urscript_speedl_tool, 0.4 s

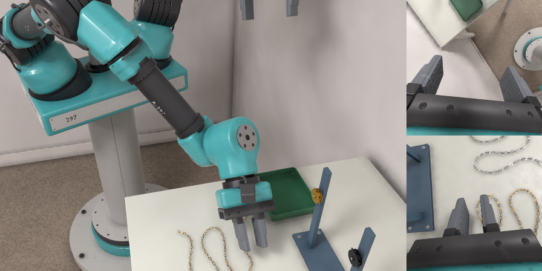R 82 608 465, 17 71 -68, -97 -1 -25, 22. L 138 325 853, 7 92 -38, -82 27 51, 94. Camera 1463, -1 61 79, 100 1 0

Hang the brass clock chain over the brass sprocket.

speedl(in_tool([-0.049, -0.001, 0.060, 0.00, 0.00, 0.00]), a=5) # right
rq_move(195) # right
speedl(in_tool([0.000, 0.000, 0.000, 0.00, 0.00, 0.00]), a=5) # left
rq_move(0) # left
